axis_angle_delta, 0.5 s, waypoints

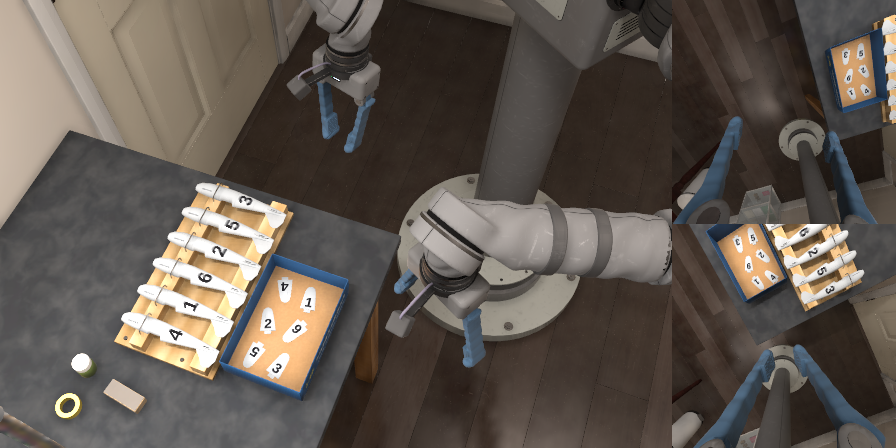R 477 8 244, 15 7 -99, 30 -95 -2, 30. L 553 369 282, 0 0 -100, 10 -99 0, 124. Camera 837 631 1217, -23 -44 -87, -84 54 -5

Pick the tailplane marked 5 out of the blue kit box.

right position: 10.1 15.0 -13.5; rotation: 0.25 -0.63 0.73 20.9
left position: 0.0 0.0 0.0; rotation: -0.96 -0.27 0.06 0.1
